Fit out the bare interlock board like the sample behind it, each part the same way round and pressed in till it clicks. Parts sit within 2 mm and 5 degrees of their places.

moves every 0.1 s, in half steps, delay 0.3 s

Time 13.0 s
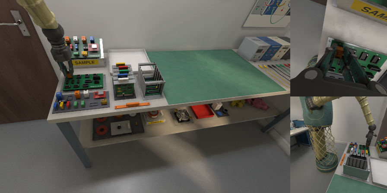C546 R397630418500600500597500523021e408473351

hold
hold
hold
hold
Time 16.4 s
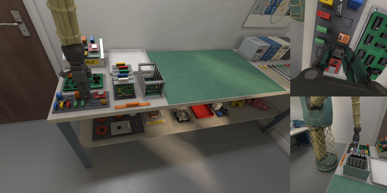C546 R432633384500600500477500597035e447459355

hold
hold
hold
hold
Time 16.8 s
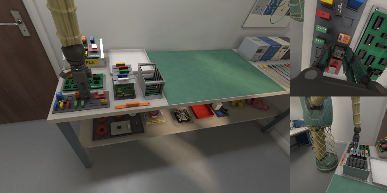C546 R432634384500600501477499597032e446460355

hold
R498488500500502500500
R498474502500506500500
R493462509500524500500
R488458517500544500500
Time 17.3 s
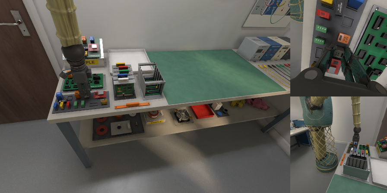C546 R432634384500600501477499597027e446460355

R483464526498564498500
R480472534498580498500
R478484537500586500500e449494492
R476488537502588500500e441500493
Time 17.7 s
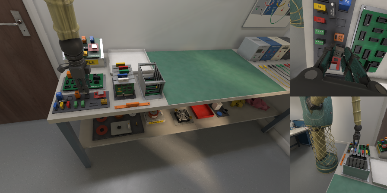C546 R431627386500600501495499600027e445454353

R476492535502588498500
R478494535500588498500
R476498537500588500500
R478500537502588500500
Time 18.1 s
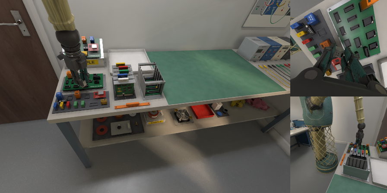C546 R426622394501600500561499579027e432453350

R478500535502588500500
R478500537502588500500
R478502537502588498500
R478504535500586498500
